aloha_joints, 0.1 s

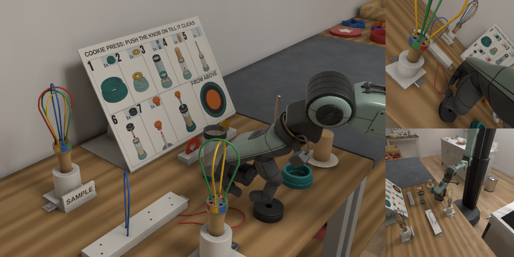R joints -16 4 97 -16 -66 21, 593 107 57, 0 -6 -100, 100 -8 0, 4, tips 22 39 129, 24 73 131, 8 52 90, -13 49 80. Torso joints 834. Camera 398 775 567, 37 -80 -46, -91 -42 0
[-0.278, 0.061, 1.684, -0.282, -1.158, 0.369, 0.04, 0.022, 0.039, 0.129, 0.024, 0.073, 0.131, 0.008, 0.052, 0.090, -0.013, 0.049, 0.080, 0.834]

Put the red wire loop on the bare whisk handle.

[-0.277, 0.059, 1.648, -0.283, -1.118, 0.367, 0.03, 0.022, 0.039, 0.129, 0.024, 0.073, 0.131, 0.008, 0.052, 0.090, -0.014, 0.049, 0.080, 0.834]
